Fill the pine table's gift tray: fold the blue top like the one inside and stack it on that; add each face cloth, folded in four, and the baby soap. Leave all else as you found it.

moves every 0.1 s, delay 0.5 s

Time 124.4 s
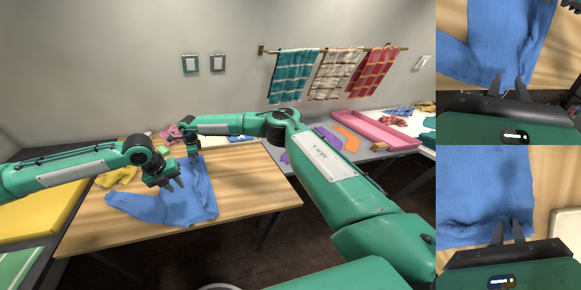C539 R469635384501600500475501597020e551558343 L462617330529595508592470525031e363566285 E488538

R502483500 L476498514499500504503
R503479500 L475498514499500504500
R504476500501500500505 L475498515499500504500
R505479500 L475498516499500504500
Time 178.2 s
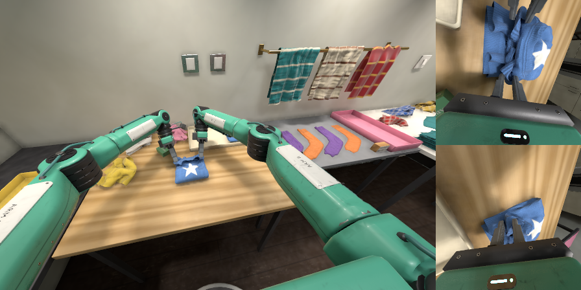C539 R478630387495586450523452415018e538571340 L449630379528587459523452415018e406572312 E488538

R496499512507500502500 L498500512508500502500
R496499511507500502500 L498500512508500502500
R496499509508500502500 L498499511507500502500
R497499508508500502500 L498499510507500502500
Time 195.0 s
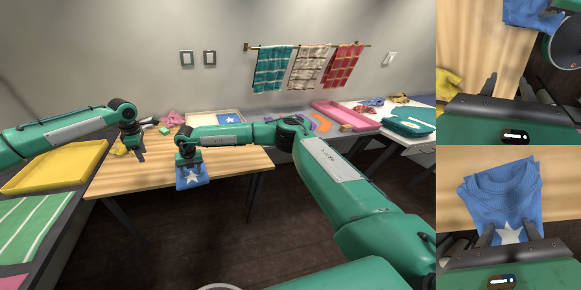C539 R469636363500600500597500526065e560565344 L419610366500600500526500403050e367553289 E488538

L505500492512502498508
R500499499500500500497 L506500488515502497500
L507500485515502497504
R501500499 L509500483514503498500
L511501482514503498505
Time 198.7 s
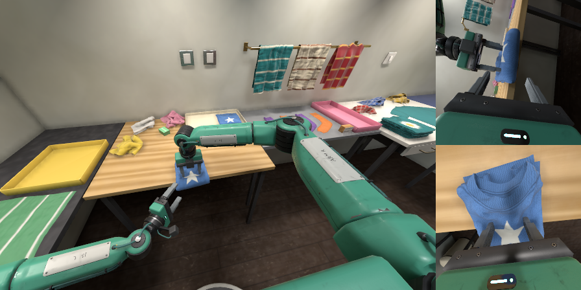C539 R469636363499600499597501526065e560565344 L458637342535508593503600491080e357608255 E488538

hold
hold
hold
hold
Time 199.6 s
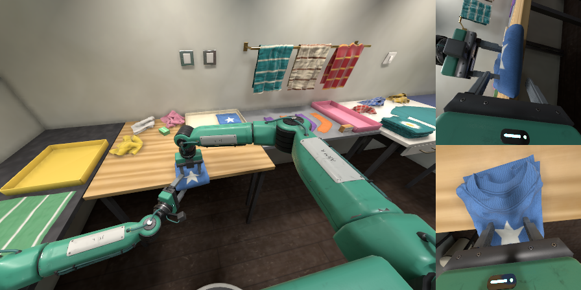C539 R469636363499600499597501526065e560565344 L461638353535507593502600491080e362610262 E488538

L501499499500500500495
hold
hold
L501499499501500500494
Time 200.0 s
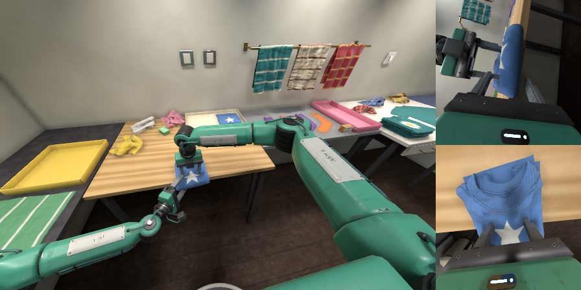C539 R469636363499600499597501526065e560565344 L461638353535507593502600491074e362610262 E488538

hold
L500499500500500500494
Le500496504
L501499499500500500495
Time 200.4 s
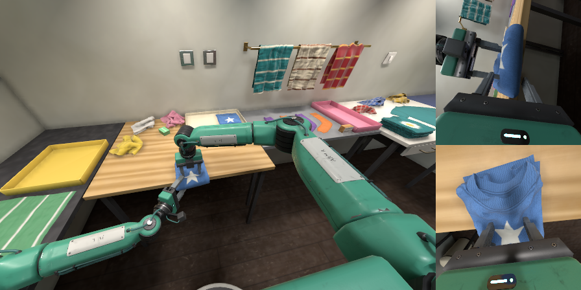C539 R469636363499600499597501526065e560565344 L461638353535507593502600491063e362610262 E488538

hold
hold
L500498500500500500494
hold
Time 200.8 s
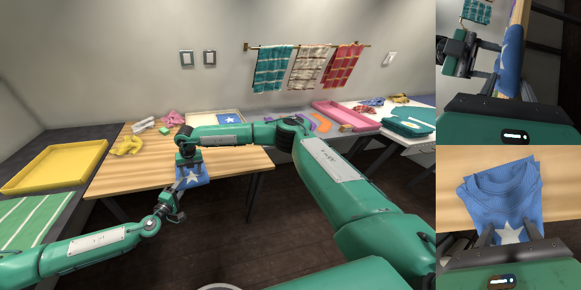C539 R469636363499600499597501526065e560565344 L461638353535507593502600492051e362610262 E488538

L501499500500500500494
hold
L501499499500500500495
hold
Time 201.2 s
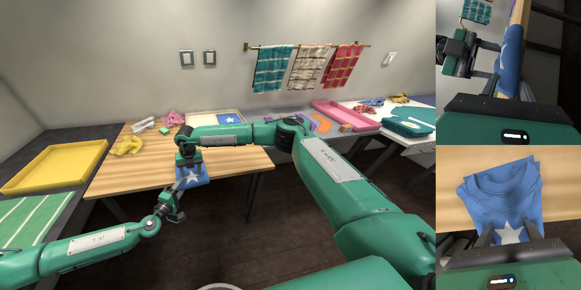C539 R469636363499600499597501526065e560565344 L461638353535507593503600492046e362609263 E488538

L500499500500500501494
L500499500
L501499499500500500494
L501499499
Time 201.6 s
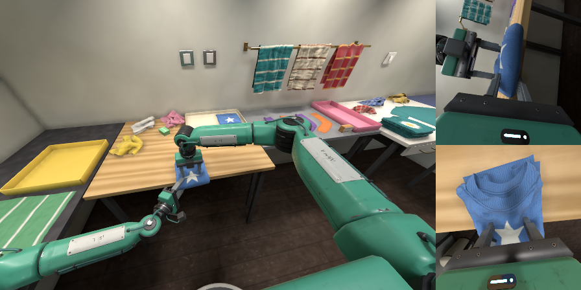C539 R469636363499600499597501526065e560565344 L461638353535507593503600491035e362609263 E488538

L501499500500500500495
hold
hold
L500499499500500500494
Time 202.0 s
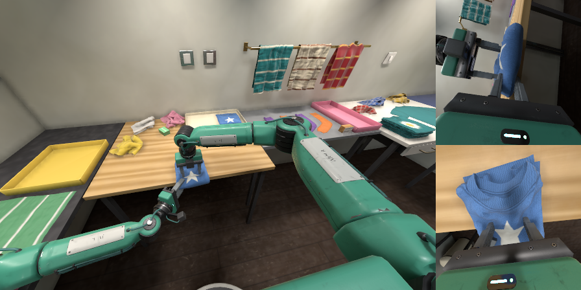C539 R469636363499600499597501526065e560565344 L461638353535507593502600491024e362609263 E488538

hold
hold
L501499500
L501499500501499500495
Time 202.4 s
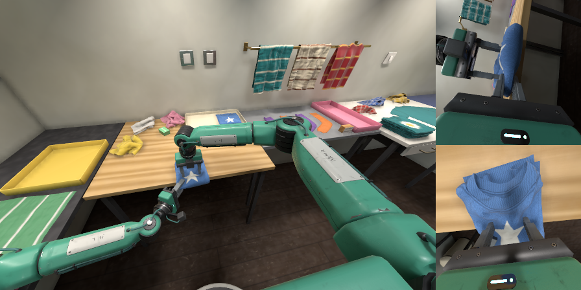C539 R469636363499600499597501526065e560565344 L461638353535507593502600491016e362609263 E488538

hold
L501499499500500500504
hold
hold
hold
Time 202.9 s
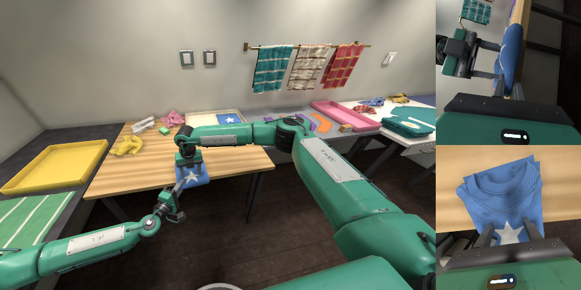C539 R469636363499600499597501526065e560565344 L461638353535508593502600491015e362609263 E488538

hold
hold
R502492499
R503485500
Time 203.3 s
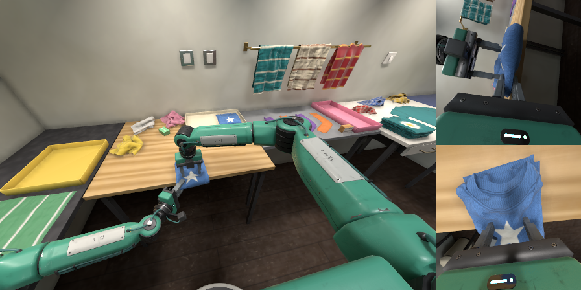C539 R469636363499600499597501526065e560565344 L461638353535507594503600491014e362609263 E488538

R504478500501500500497
R504475500
R505476500
R506481500500501501504
R508486501500507504500
R509490501500513508500
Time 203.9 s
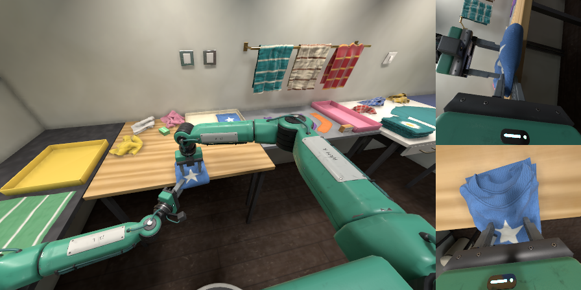C539 R469633363499600499597501526066e560563344 L462638353535507594503600492014e362609263 E488538

R511493500500516510500
R513493500501516510500
R515493500501516510500
R517494499500516510504 L500499500
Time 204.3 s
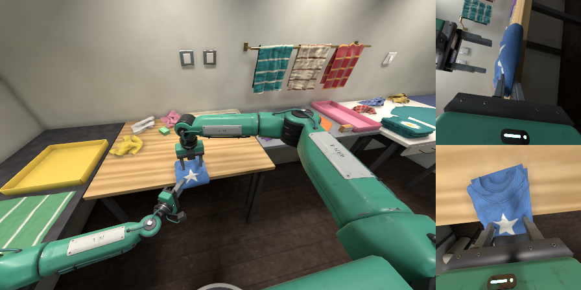C539 R471624364499600500597501525067e563559344 L462638353535507594503600492014e362609263 E488538

R518494499500516510500
R519494499501516510500
R520495499501516510500
R520495499500516510500
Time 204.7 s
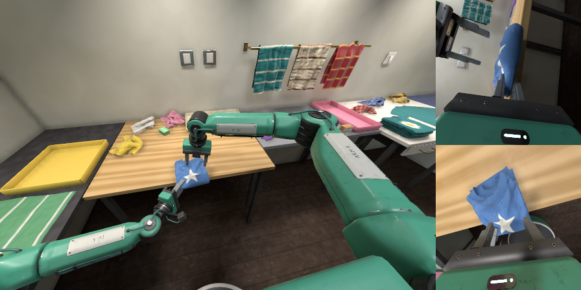C539 R476620364486599503599514504067e575559343 L461638353535507594503600492014e362609263 E488538

R520495499500516510500
R521496498501516510504
R521497497501516509500e529502486
R519496497500516509504
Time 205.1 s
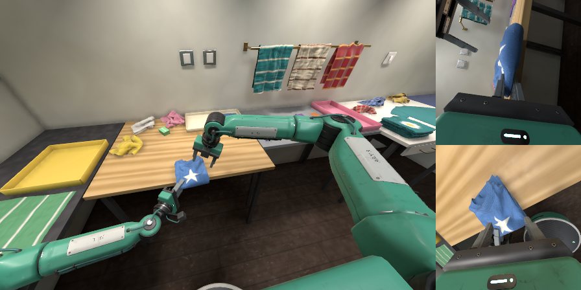C539 R483618364472596509594529480071e590561339 L461638353535507594503600492014e362609263 E488538

R518496498500516510500
R517497497501516510500
R516498496501516510500
R515497496500516510503
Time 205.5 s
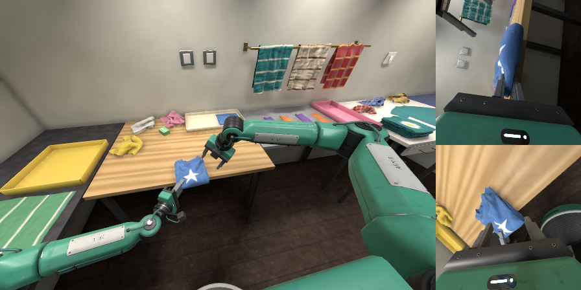C539 R492616364461590518580543458072e605564333 L461638353535507594503600492014e362609263 E488538

R513497496500516510500
R510499495501516510500
R507499495501516509500
R505499494501515509500
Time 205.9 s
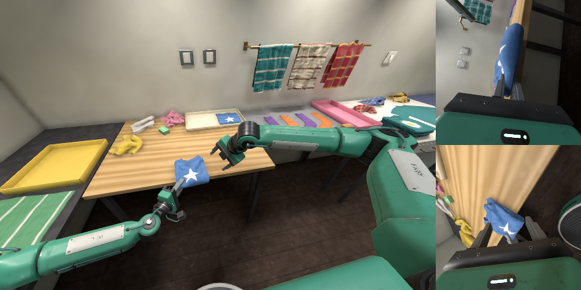C539 R501613363454583531558555439076e616565327 L461636354535507594503600492014e362609263 E488538

R502502493506508508500
R499504492511500507500
R497508491513496507500e509524485
R496511490513495506500e509533482
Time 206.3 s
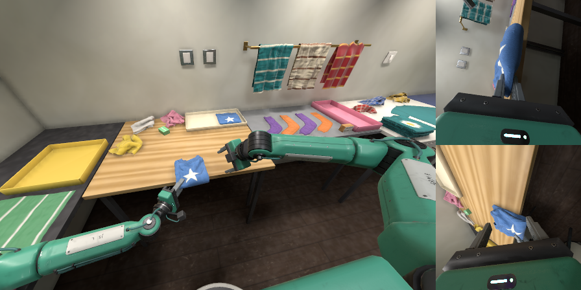C539 R506613362451576542536561430079e624569320 L461637354535507594503600492014e362609263 E488538

R495512490511496505500e505533484
R494512491509496504500e501534485
R493511492509497504500e499545479
R493509492508497503500e495557472
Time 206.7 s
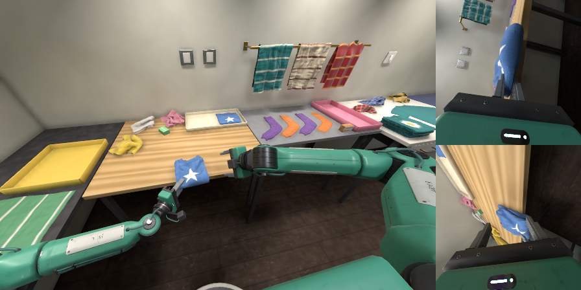C539 R507614359447564555518573434079e628575316 L461637354535507594503600492014e362609263 E488538

R495506494506498503500e491562465
R496506495505499502500e487559463
R498507496504499502500e484554462
R497507496504499502500e483547463
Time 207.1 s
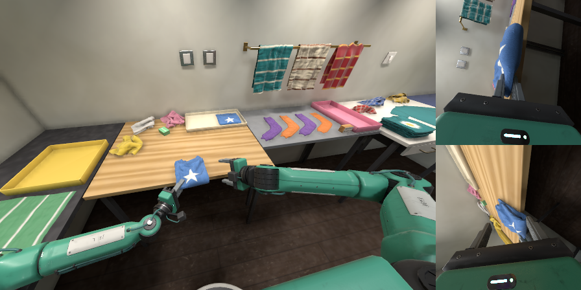C539 R504621355439551561517583447079e630590309 L461638354535507594503600492014e362609263 E488538

R497507496505499502500e482541464
R494509494508498504500e473548451
R491515491511497505500e467552438
R490517490513496506500e470539441
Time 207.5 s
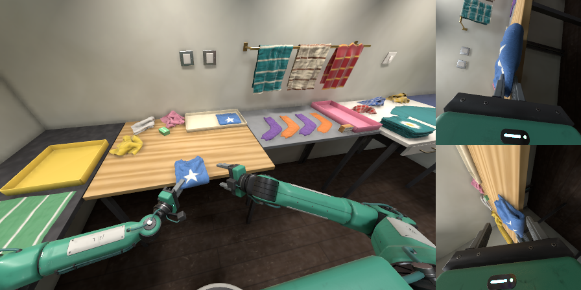C539 R502624353435543563515588455079e627615295 L461638354535507594503600492014e362609263 E488538

R489516490513496506500e480523455
R489513492513496506500e487513470
R489509494514496506500e492508481
R489506497510497505500e491506490
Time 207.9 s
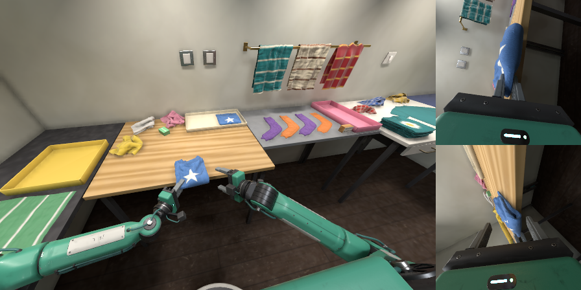C539 R500629351431534564512593464079e618635277 L461638354535507594503600492014e362609263 E488538

R488503499e486507497
R486501504e482509502
R485501508501500500500e478510505
R485501512e476510506
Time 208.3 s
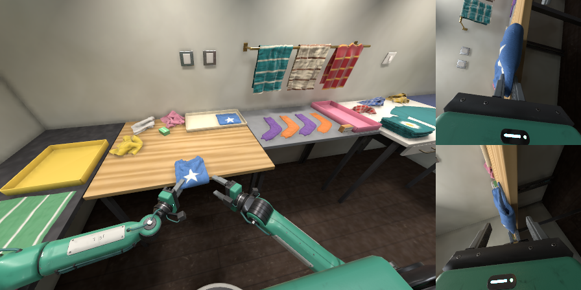C539 R496636348425515565505598484079e608647257 L461638354535507594503600492014e362609263 E488538

R485501513e475509507
R485500513e476508508
R486500512e477507507
R489500511501500500500e481505505
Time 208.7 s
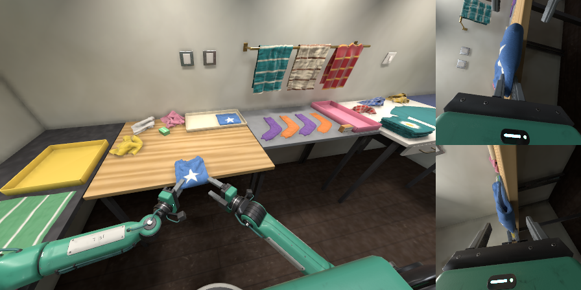C539 R490637349424508564502599490079e603650254 L461638354535507594503600492014e362609263 E488538

R492500508e486503504
R496500504e492502502
hold
hold
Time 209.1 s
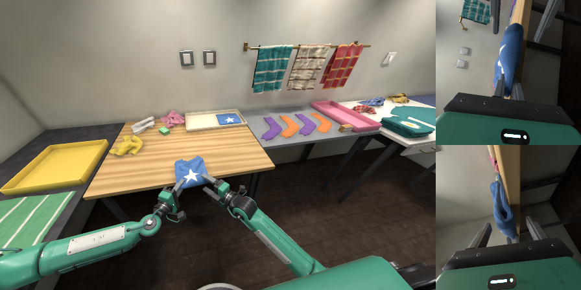C539 R483638355424508564502600491079e592654257 L461638354535507594503600492014e362609263 E488538

R500499499500500500494
R500499499
Re497501498
hold
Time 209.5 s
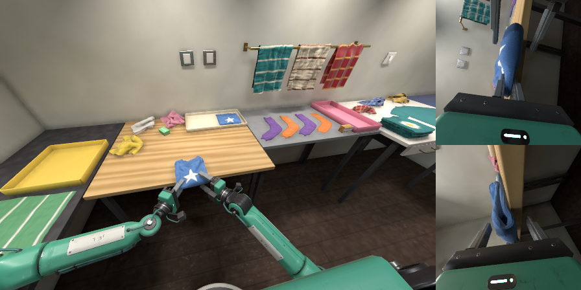C539 R480638358424507564503600492079e586656258 L461638354535507594503600492014e362609263 E488538

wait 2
R501499499500500500494
hold
R501499500500500500497
R500499500500500501494
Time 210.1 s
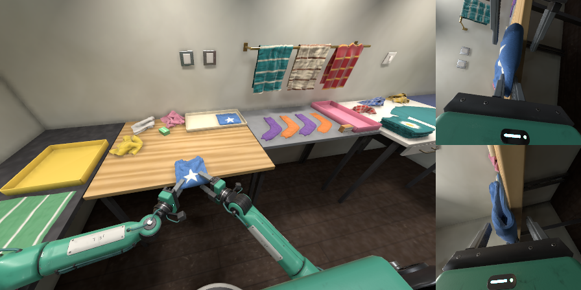C539 R480638358424508564503600491079e585657258 L461638354535507594503600492014e362609263 E488538

R500499499500500501494e496502498
R500499499500500500494e494502497
R501499499500500500494
R501499499500500500494
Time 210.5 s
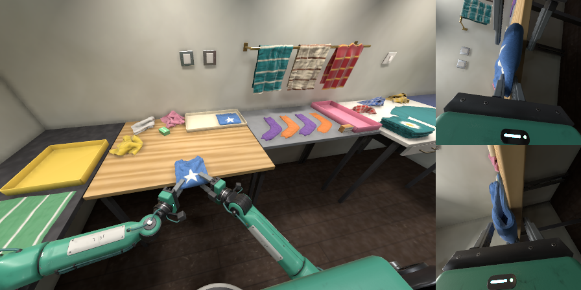C539 R480638358424508564503600491067e585656258 L461638354535507594503600492014e362609263 E488538

R500499499500500500495
R500498499500500500494
hold
R501499500500500500494e495502498
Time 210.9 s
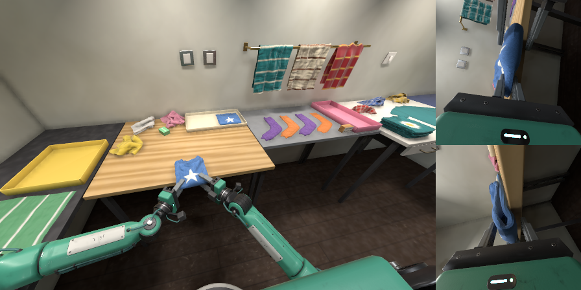C539 R480638358424507564502600491055e584657257 L461638354535507594503600492014e362609263 E488538

Re495502498
R500499499501500500494
R500499499
R501500500500500500497
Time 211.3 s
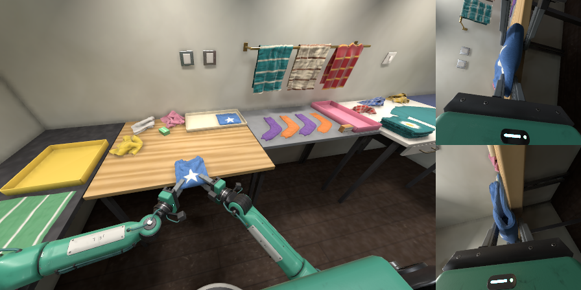C539 R480638358424507564502600491043e584657257 L461638354535507594503600492014e362609263 E488538

hold
hold
R500499499
R500499499500500500494
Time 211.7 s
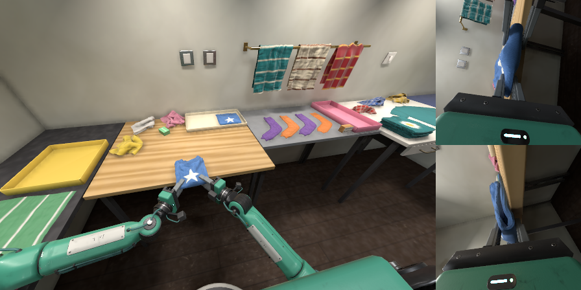C539 R480638358424507564502600492031e583657256 L461637354535507594503600492014e362609263 E488538

hold
R501499499500500500494
hold
R501499499500500500497
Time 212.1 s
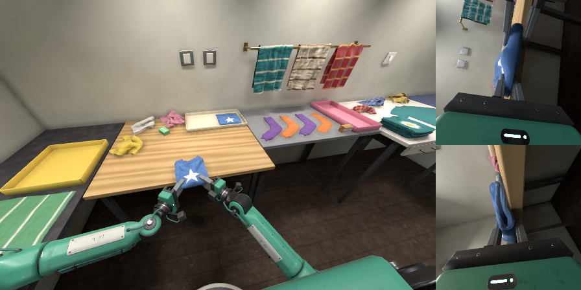C539 R480638358424507564502600491028e583657256 L461637354535507594503600492014e362609263 E488538

hold
R500499500500500500495
hold
R500499499500500500496
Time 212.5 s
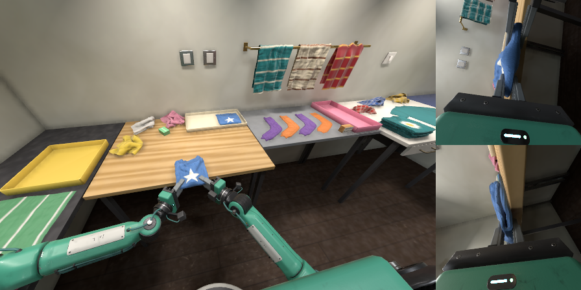C539 R480638358424507564502600491017e583657256 L461637354535507594503600492014e362609263 E488538

R501499499
R501499499500500500496
hold
hold
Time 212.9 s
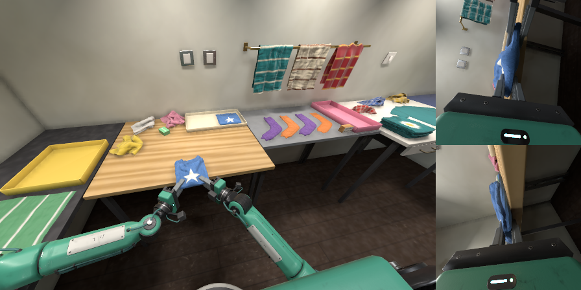C539 R480638358424508564502600491013e582657256 L461637354535507594503600492014e362609263 E488538

hold
hold
hold
hold
R500500500
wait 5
R501498499
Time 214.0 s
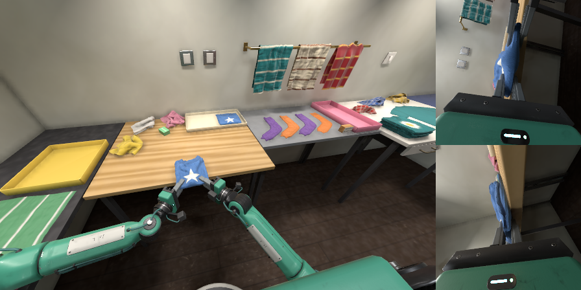C539 R480638358424508564503600491012e582657256 L461637354535507594503600492014e362609263 E488538

R500496499498500500500 L500497499497500500500
R500494500494500499500 L500494500494500499500
R500491500493500498500 L500491500492500498500
R500489500493500498500 L501489500492500498500
R501488500493500498500 L501488500493500498500
R501487500492501498500 L500486500493500498500
R500485501491501497500e485500513 L500485501491500497500
R500483502489500497500e485498520 L500484502489500497500
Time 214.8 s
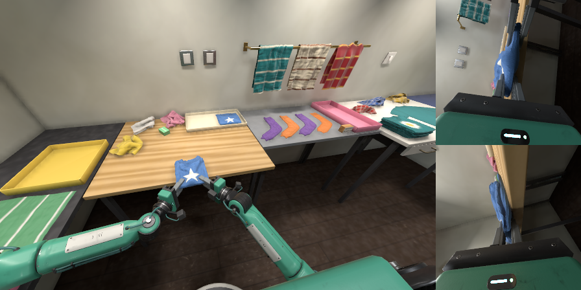C539 R480637358424511564503599487012e580658256 L461636354535511593503599487014e361607264 E488538

R500483504488500497500e484497525 L500482503488500497500
R499481504488500497500e483495528 L500480504487500497500
R499479504488500496500e482493532 L499479504487500497500
R500478505488500496500 L499478505488500497500
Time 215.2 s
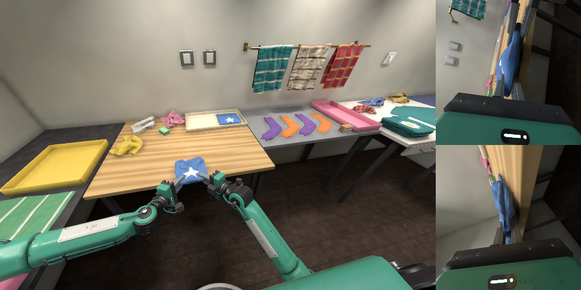C539 R480632358424520562506597476012e574659257 L461632354535520591506597476014e359601266 E488538

R499478506488500497500 L499478505488500497500
R499478506488500497504 L499478506488501497500
R499479506488500497500 L499478506488501497500
R499480506489500497500 L499479505488500496500e500465507
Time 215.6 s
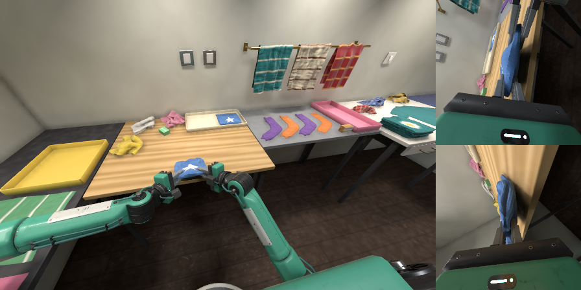C539 R480626360425532558510592461012e567658267 L461625355536532587511592462014e357590271 E488538

R499479506491500497500 L499479505491500497500e502470506
R500479506493500498500 L499479506494500498500
R499479507495500499500 L499479507495500499500
R498480508496500499500 L499479508495500499500
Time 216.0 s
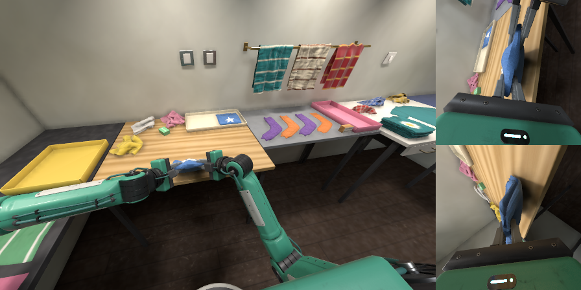C539 R479615363427548550515581444011e559653281 L460615358538548579515581444014e356576275 E488538

R498480508495500498500e498482529 L499479508495500499500
R499479508495500499500e507479532 L499479508495500498500
R499480508495500499500e511477531 L499480508495500498500
R499481508495500499500e510477527 L498481507495500499500
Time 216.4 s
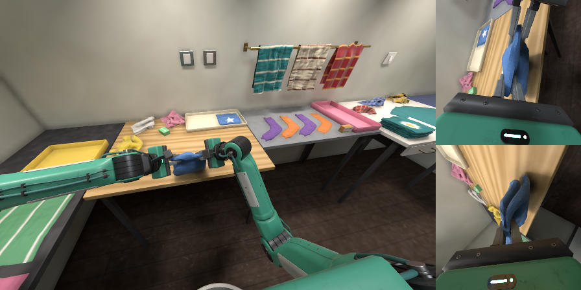C539 R478608365429556543517573434011e553646294 L459608361541556573517573434014e356563277 E488538

R499484507495500499500e505479522 L498483506495500499500
R499486506495500499500e504481519 L499486506495500499500
R500488504495500499500e505483517 L499489505495500499500
R501491502496500499500e505486513 L500491503495500499500
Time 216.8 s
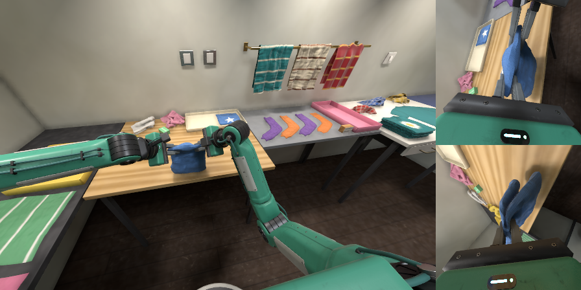C539 R477598369431561538519567428011e553638306 L458598365542561568519567428014e358554278 E488538

R500495501498500499500e502492507
Re500497503
R501499499
hold
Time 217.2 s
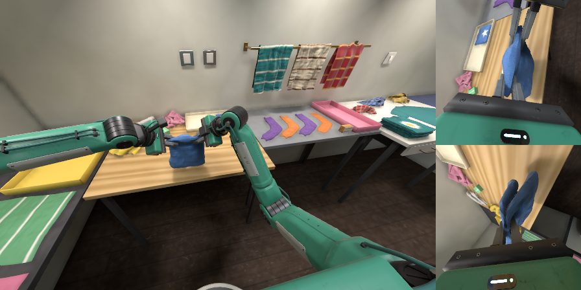C539 R476591373432565533520561423011e556629316 L457591368543565563520561423014e359548279 E488538

hold
hold
hold
R501499499499500500500
